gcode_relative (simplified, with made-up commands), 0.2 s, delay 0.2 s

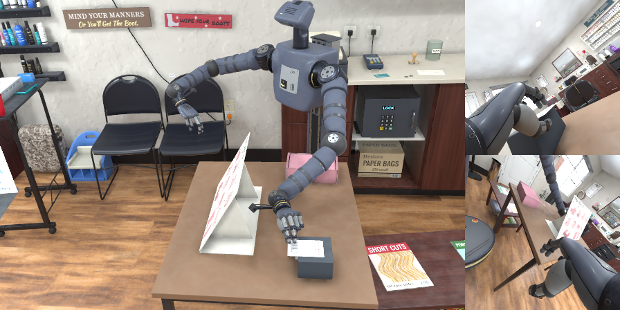R 504 -258 915, -1 17 -98, -9 98 17, 73, tips 15 3 125, 24 90 126, 6 91 125, -10 40 66, -22 39 59. L 653 620 879, 36 77 -53, -22 -48 -85, 30, tips 15 -25 124, 23 -69 125, 6 -69 125, -10 -40 66, -22 -39 60. Base. Camera 1363 1427 1828, -46 -73 -49, -82 56 -6

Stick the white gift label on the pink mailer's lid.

T1 G91 G1 X0.0 Y0.0 Z0.0 A0.0 B0.0 C0.0 S72.2
T2 G91 G1 X0.0 Y0.0 Z0.0 A0.0 B0.0 C0.0 S16.8
T2 M100 (thumb) 0.1 -3.1 0.0
T2 M100 (index) 0.0 2.5 0.0
T2 M100 (middle) 0.0 4.3 0.1
